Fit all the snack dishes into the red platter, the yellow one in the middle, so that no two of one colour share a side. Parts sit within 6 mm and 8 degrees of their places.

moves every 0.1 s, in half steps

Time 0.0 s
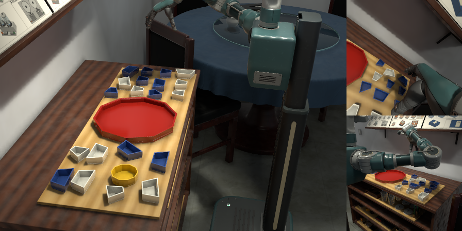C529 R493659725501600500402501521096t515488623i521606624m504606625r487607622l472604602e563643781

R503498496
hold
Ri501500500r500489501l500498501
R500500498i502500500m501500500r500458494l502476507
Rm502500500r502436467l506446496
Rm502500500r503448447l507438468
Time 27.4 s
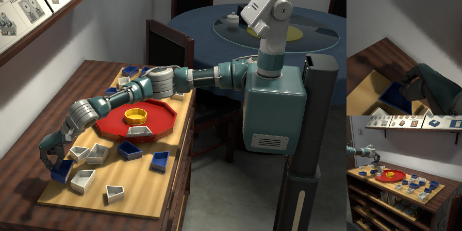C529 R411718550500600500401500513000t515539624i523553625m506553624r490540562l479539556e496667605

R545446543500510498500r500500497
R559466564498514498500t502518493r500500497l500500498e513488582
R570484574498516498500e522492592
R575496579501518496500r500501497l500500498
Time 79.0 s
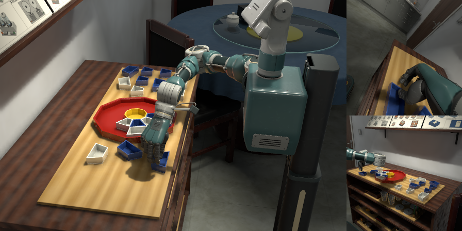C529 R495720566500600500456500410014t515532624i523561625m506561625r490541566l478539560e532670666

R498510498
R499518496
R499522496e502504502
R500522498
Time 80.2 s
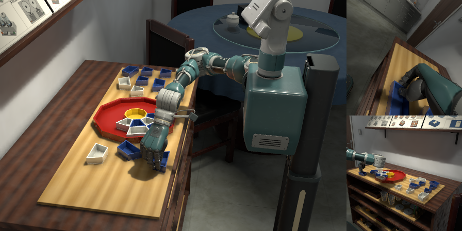C529 R494726566499600500456500410002t515537625i524553626m506553626r490541566l478539560e532672665

R500498498t500509497i499496498m500496498r500500499l501500499
R500490498t501516493i498493496m500492496r500500497l501500497
R500476498t502521491i497490495m499490495
R502454498t502520492r500500497
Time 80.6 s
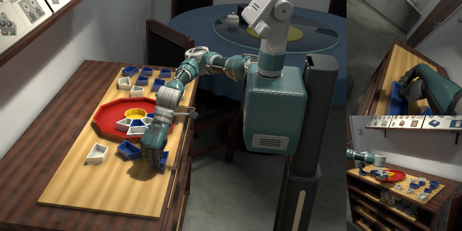C529 R494723566500600500456500410000t515538624i523552625m507552625r490541563l479539557e532671665

R500438500500502500500r500500497l501501497
R492438509500510500500
R486448518502520498500r500500497
R478468529502528498500r500501497l500500498
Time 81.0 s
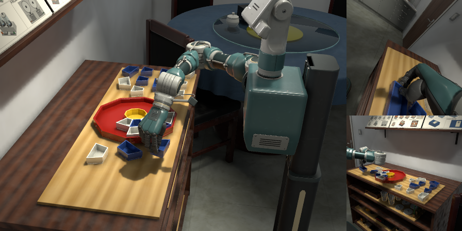C529 R492712569500600500450500413000t515538624i523552625m506552625r490541561l479540554e532666667

R471484533502534498500
R469494537502536498500r500501497l500500498
R471498537502538498500
R471500537502538498500e513492508
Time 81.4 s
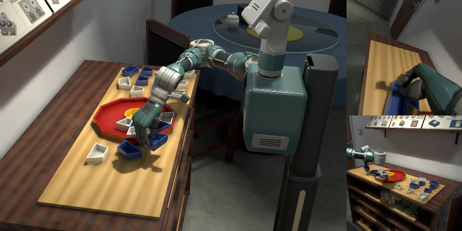C529 R485710578502600501427502432000t515538624i523552625m506552625r490541557l479540552e535664669

R471498537502536498500r500501498l500501499
R469498537502536498500
R471500537502538498500
R471498537502538498500
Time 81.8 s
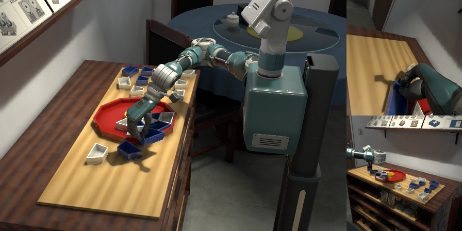C529 R478710586504600502411504455000t515538624i523552625m506552625r490542556l478541551e537663670

R471498537502536498500
R471498537500536498500
R471500537500538498500
R471498537502538498500
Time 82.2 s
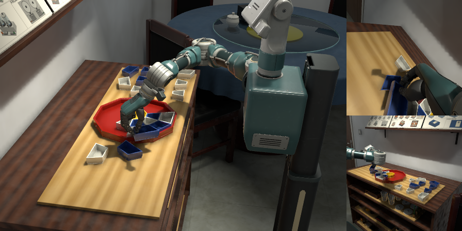C529 R472710594506600501403506478000t515538624i523552625m506552625r490542556l478541551e537664670

R469498537502536498500
R469498537501536496500e493494497
R471498537501538496500e491492496
R471498537500538498500e493498497
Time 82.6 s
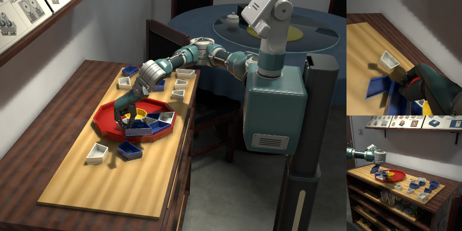C529 R465710604508600499401508509000t515538624i523552625m506552625r490542556l478541551e535663669

R471498537500536498500e491500494
R471498537500536498500e487498492
R471498537500536498500e489498494
R471498537500538498500
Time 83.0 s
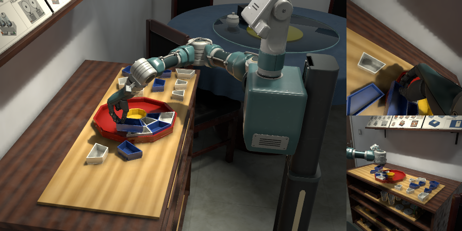C529 R458710612509600496407510535000t515538624i523552625m506552625r490542556l478541551e533662668

R471498537500538498500
R471500537498536498500
R471504537498536498500
R473510534500534498500
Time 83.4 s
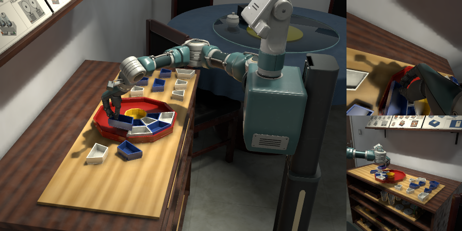C529 R452711620510599493418512557000t515538624i523552625m506552625r490542556l478541551e530663665

R478514529500528500500
R486512520500520500500
R492508511500512500500
hold
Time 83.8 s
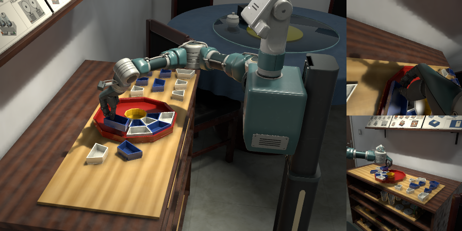C529 R448714625509599491429512569000t515538624i523552625m506552625r490542556l478541551e527664663

R500500500500502500500
hold
hold
hold
R500506500503498494500
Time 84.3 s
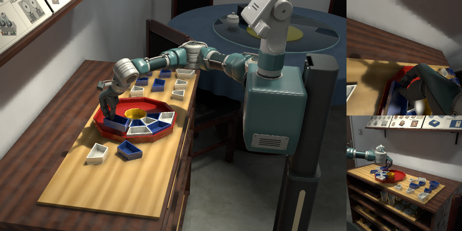C529 R448714625509599491429513569000t515538624i523552625m506552625r490542556l478541551e527665663

R500514502504496491500
R500518500501496492500
R502516498
R502518498
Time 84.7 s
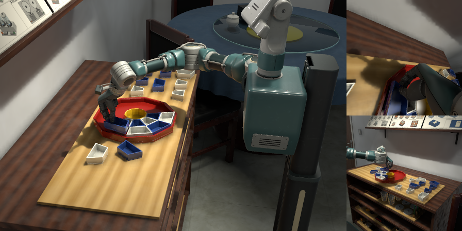C529 R448718625514599493428515568000t515538624i523552625m506552625r490542556l478541551e526666662

R502520498e500500500
R501520496e498504498
R502518498e500510498
R503516496e498506498
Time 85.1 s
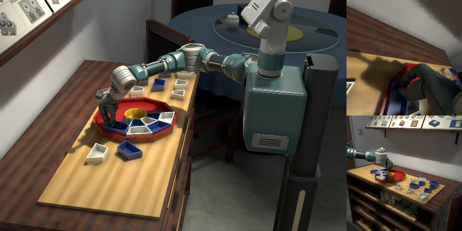C529 R448722625514599493428515568000t515538624i523552625m506552625r490542556l478541551e526667662

R502510498e502506500
R502504498e498506498
R502502498e500502500
hold
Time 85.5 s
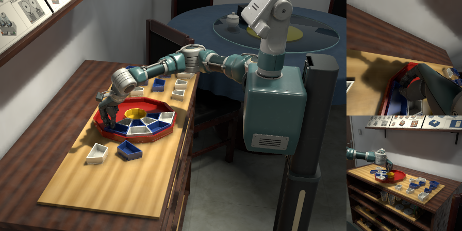C529 R448724625514599493428515568000t515538624i523552625m506552625r490542556l478541551e526667662

hold
R502498498
hold
Rt502516494i499493498m499494497r500501500l500501500
Rt501505498i500498499m500498499r500501500
R502496498t500499500i500501500m500501500r500499500l500499500
Rt500499500m500501500r500499500l500499500
R500494498t500499500i500502500m500502500
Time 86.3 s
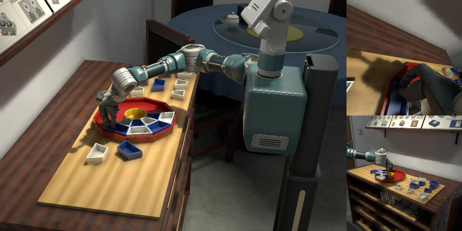C529 R448724626514599493428515568003t515536625i523554625m506553625r490542556l478541551e527667662

R500486498t500498500i500503500m500503500
R503476494t500495500i500506500m500507500r500500501l501500501
R507462487502498502500i500506500m500507500r500498503l501499503
R513452476502496502500t500498500r500499506
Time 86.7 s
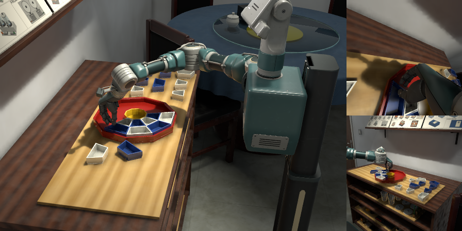C529 R449718624513599494428514567013t515532625i523560625m506560625r490541558l479540553e526666662

R523458451503490505500r500499504l500499506
R531474431504484509500r500500503
R538494418506480511500r500500502e491502492
R540512414506480511500l500500502e488510488
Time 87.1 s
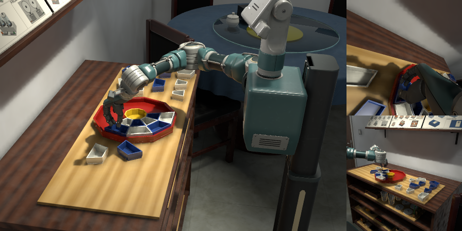C529 R455714610507600498419507559014t515532625i523561625m506561625r490540563l478539558e525665661

R537524420504482511500r500500502e486514485
R531530431502486511500r500500502l501500501e487520483
R521522451501490506500l501500501
R516514468501492504500r500500502
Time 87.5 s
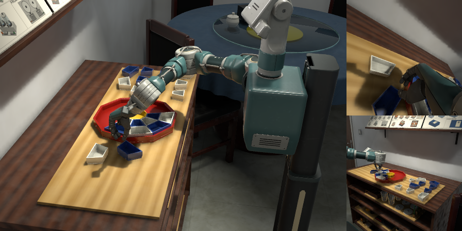C529 R460719597501600500414500551014t515532625i523561625m506561625r490540565l479539559e522668658

R509506485
hold
hold
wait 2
R500504498
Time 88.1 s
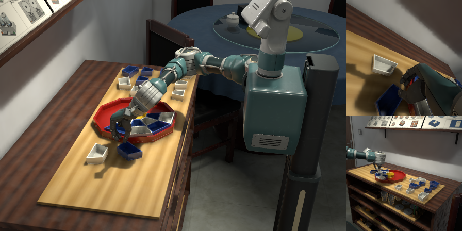C529 R461720596500600501413500550014t515532625i523561625m506561625r490540566l479539559e522669657

R498510498498500500500
R499518496
R500522498
R502524498
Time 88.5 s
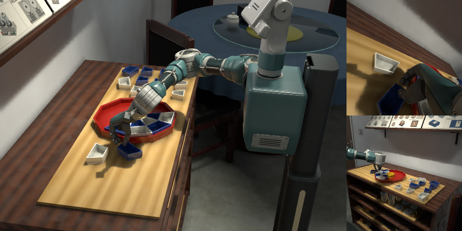C529 R461724596500600500413500550014t515532625i523561625m506561625r490540566l479539559e522671657

R502520498t500503500i501498500m500498500
R500514498t500506500i501496500m500495500
R501506496i500496500
R501502496t500505500i500495500m500495500
